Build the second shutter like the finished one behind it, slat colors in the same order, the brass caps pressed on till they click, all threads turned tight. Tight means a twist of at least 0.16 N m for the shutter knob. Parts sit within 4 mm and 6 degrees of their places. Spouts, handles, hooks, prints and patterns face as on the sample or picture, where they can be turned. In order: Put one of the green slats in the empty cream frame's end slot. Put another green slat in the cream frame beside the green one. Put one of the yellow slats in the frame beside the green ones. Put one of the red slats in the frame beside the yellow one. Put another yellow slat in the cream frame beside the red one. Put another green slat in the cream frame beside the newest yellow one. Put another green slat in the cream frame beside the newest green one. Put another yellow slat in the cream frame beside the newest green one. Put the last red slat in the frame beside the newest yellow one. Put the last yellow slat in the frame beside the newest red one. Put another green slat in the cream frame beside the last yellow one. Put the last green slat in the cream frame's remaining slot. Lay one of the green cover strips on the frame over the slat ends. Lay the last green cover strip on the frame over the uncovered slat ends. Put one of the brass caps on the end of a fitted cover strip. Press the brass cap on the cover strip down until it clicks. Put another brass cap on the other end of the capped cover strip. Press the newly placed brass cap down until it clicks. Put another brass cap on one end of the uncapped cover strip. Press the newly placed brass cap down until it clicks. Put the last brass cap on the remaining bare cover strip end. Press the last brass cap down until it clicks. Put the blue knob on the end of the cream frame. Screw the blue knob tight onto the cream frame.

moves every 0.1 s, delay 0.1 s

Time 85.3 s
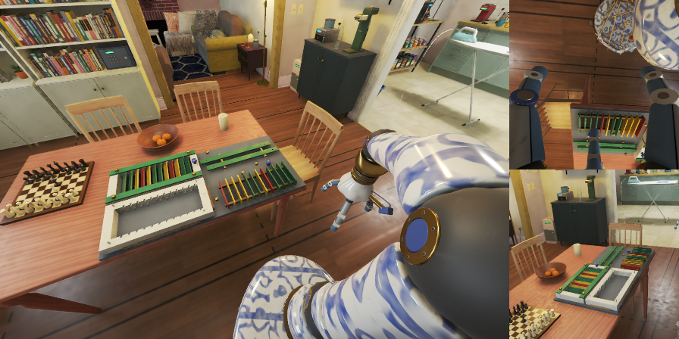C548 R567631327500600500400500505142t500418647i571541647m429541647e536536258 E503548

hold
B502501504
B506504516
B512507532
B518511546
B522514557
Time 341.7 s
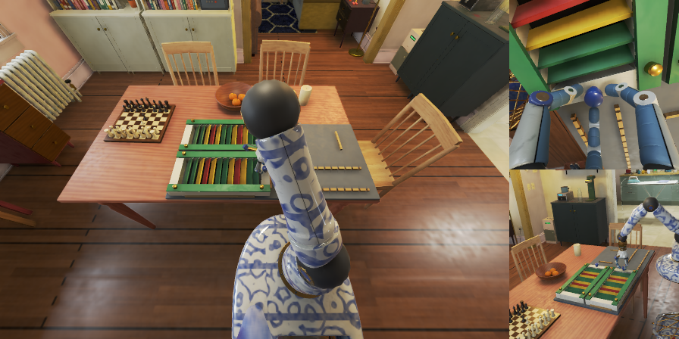C557 R510679364500600501564499577039t500473647i524514646m476514646e504555310 E500557

R500499500499447500500
R499500500499447500500
R500500500500448500500
R500500500500447500500
R500500500500447500500
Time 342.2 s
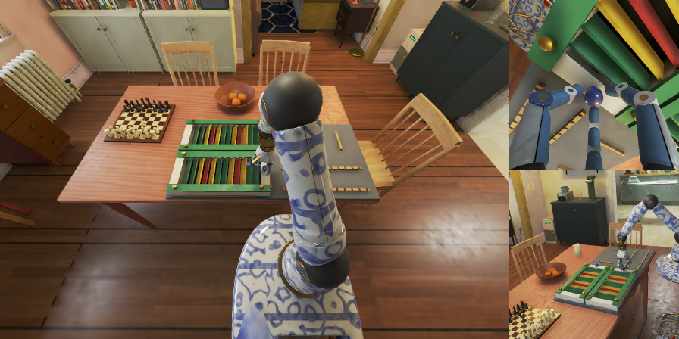C557 R510679364500600501470499595039t500473647i524514646m476514646e512553312 E500557

R500499500499447500500
R500499500499447500500
R500500500500447500500
R500500500500448500500
R500500500500447500500
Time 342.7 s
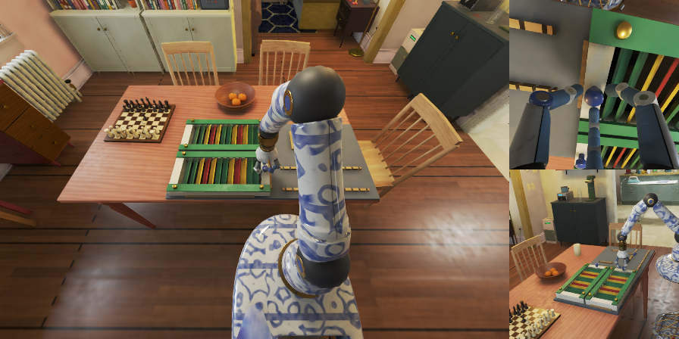C557 R510678364500600501403500526039t500473647i524514646m476514646e522552315 E500557

R500500500499447500500e513501504
R501500499499447500500
R500500499500447500500
R500500500500448500500
R500499500500448500500
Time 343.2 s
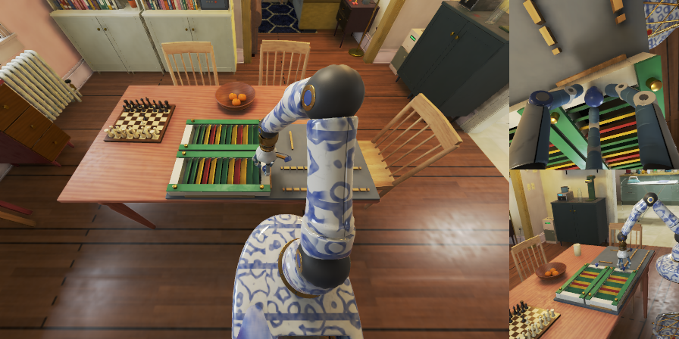C557 R510679364500600500426500433039t500473647i524514646m476514646e530553317 E500557

R500499500500449500500
R501500500500458500500
R501500500500470500500
R500500500500484500500
hold
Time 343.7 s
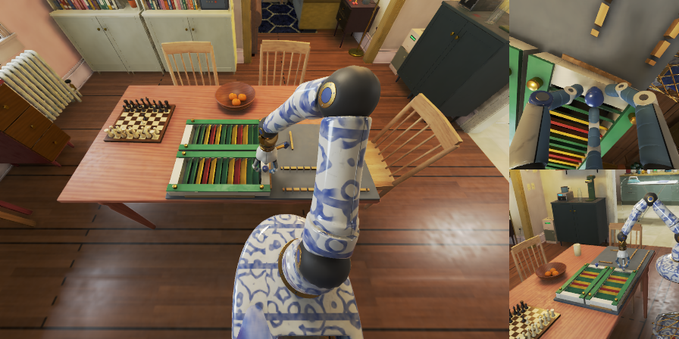C557 R510678364500600501492501400039t500473647i524514646m476514646e538554319 E500557

hold
hold
Rt500505500i496498500m504498500
hold
Rt500505500
Rt500505500i496498500m504498500
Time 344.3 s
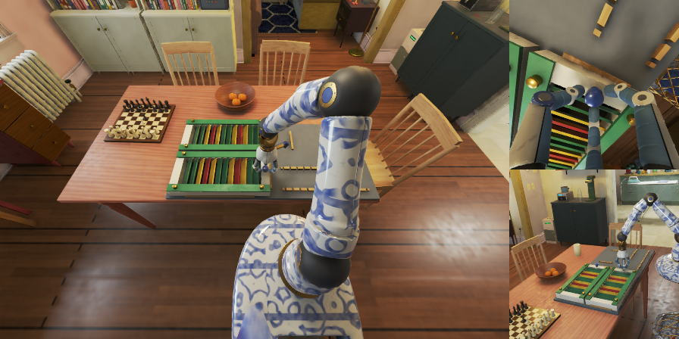C557 R510678364500600501494501400033t500476647i521512646m478513646e538554319 E500557

Rt500505500i496498500m504498500
Rt500501500i496498500m504498500
Rt500502499i499499499m501499499
Rt500509496i491494495m509494495
Rt500517492i482489490m518489490
Rt500520490i477487486m523487486
R500499500500506500500
R500499500500516500500
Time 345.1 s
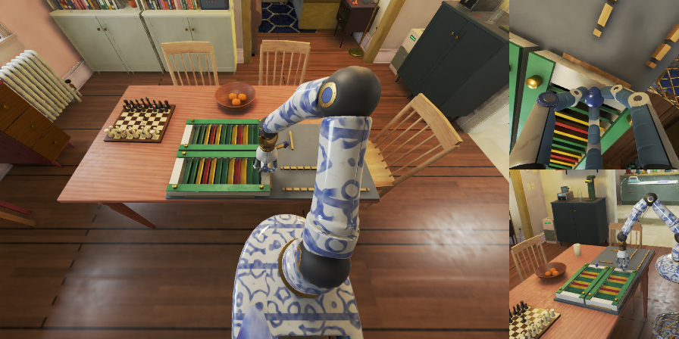C557 R510679364500600501493501400023t500481646i517510646m483510646e538554319 E500557

R500499499500530500500
R500500499500543500500
R500500500500550500500
R500500500500552500500e481497495
R499500500500554500500
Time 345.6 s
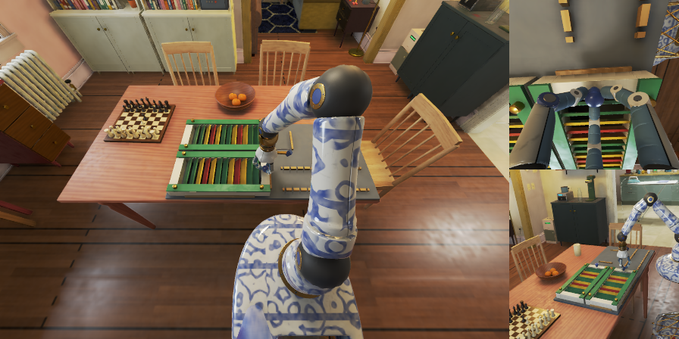C557 R510679364500600500437500422023t500481646i517509646m483511646e533553318 E500557

R499500500500553500500
R500500500501553500500
R500500500501553500500m521486487
R499500501500553500500
R500500501500553500500
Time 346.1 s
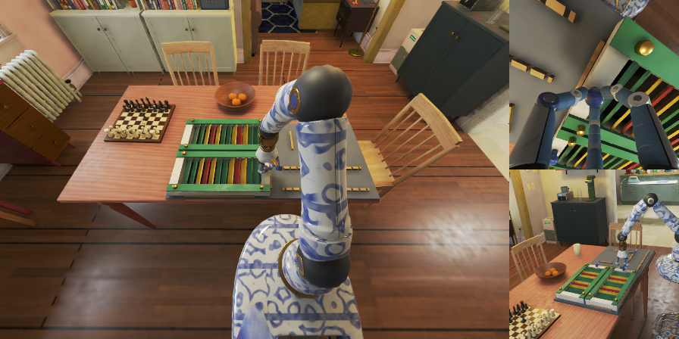C557 R510679364500600501401500512023t500481646i517509646m483511646e524552315 E500557

R500500501501553500500
R500500501501553500500i477490486m520486487
R500500501500553500500
R500501501500553500500
R500501501501553500500e480503496
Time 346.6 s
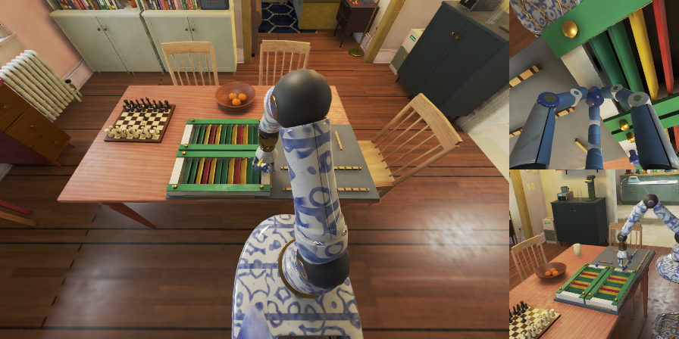C557 R510679364500600500456500590022t500481646i517509645m483510646e515553313 E500557

R501500501501553500500
R501501501501553500500
R501501501501553500500
R501500501500553500500
R501501500500553500500
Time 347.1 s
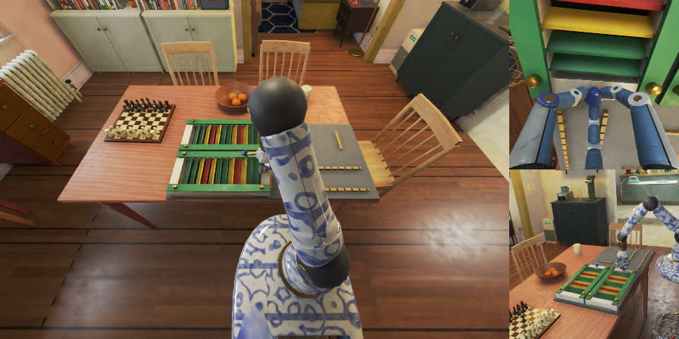C557 R509679364500600501552499585022t500481646i517509645m483510646e506555311 E500557

R501501500501553500500
R501501500500553500500
R502501500500553500500
R501500500500553499500e478510494
R501500500500553499500
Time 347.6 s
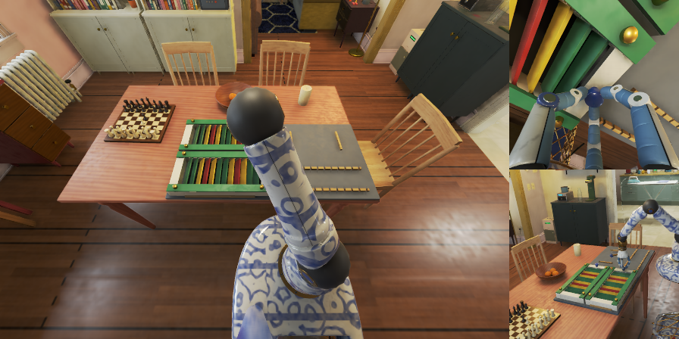C557 R509679364499600500600501502022t500481646i517509645m483510646e497558309 E500557

R501501499500553500500
R501501499500553500500
R501501499500553499500
R500501499500553499500
R500500499500553500500e481515495
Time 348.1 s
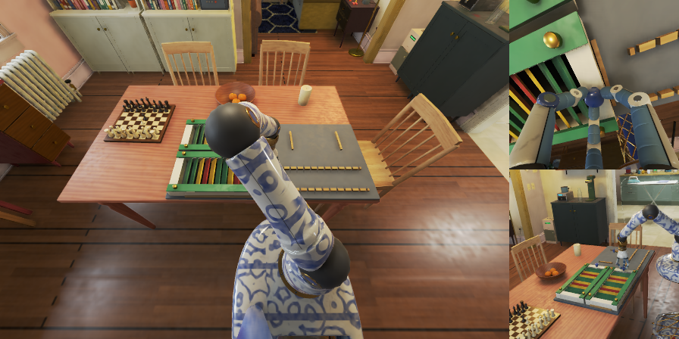C557 R510679364500600500556501417022t500481646i517510645m483510646e487563306 E500557

R500500499500547500500
R500501499500536500500
R500501500500523500500
R500500500500510500500
hold
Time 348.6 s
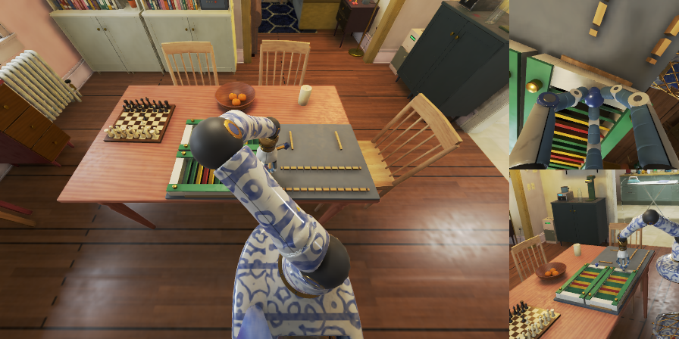C557 R509679364500600501484501401022t500481646i517510645m483510646e480569304 E500557

hold
Rt500515493i483492491m516489491
R500499499499500500500t500505498i494497498m506496498
Rt500499500i501500500m499500500
R500500500500498500500t500499500i501501500m499501500
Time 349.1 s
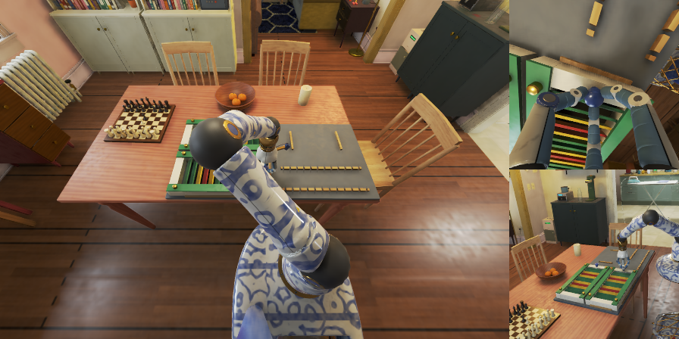C557 R510679364500600500482500402024t500480647i517510646m482510646e480569304 E500557

R500500500500489500500t500499500i501501500m499501500
R500500500500477500500t500498500i501501500m499501500
R500500500500464500500t500494500i504503500m496503500
R500500500500453500500i506503500m496503500
R501499500500448500500i504502500m497502500
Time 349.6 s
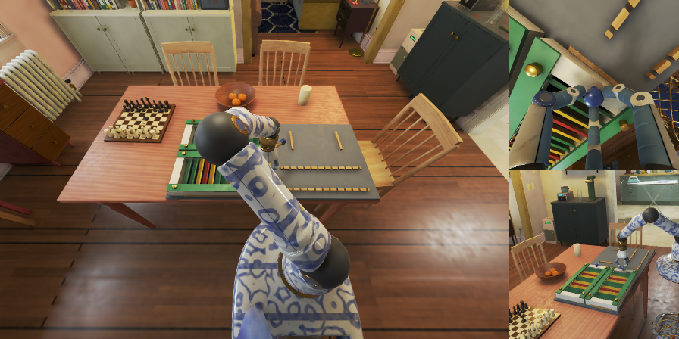C557 R509679364500600500524500403033t500475647i521512646m479512646e483567305 E500557

R501499500500447500500e513489503
R500500500500447500500
R500500500500447500500
R500499500500447500500i500500501
R500499500500447500500
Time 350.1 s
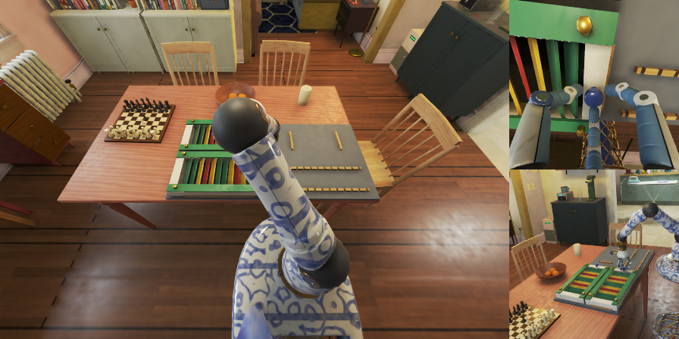C557 R510679364500600501595500468038t500473647i524514646m477514646e491561307 E500557

R500500500500447500500
R500500500500447500500
R500500500500448500500
R500499500500447500500
R500499500499447500500
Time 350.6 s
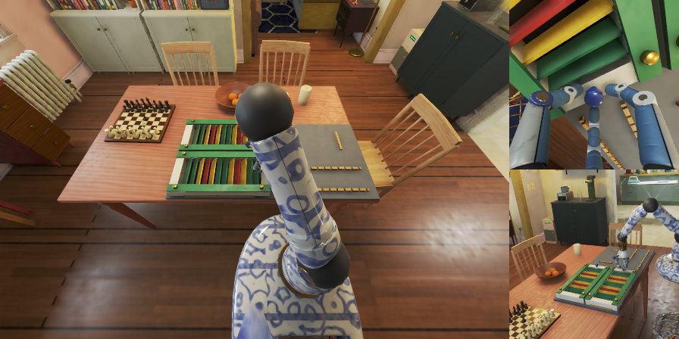C557 R510679364500600501578499562038t500473647i524514647m477514646e501556310 E500557

R500500501499448500500
R500500501500447500500
R500500500500447500500e514497503
R500499499500448500500
R500500500500447500500
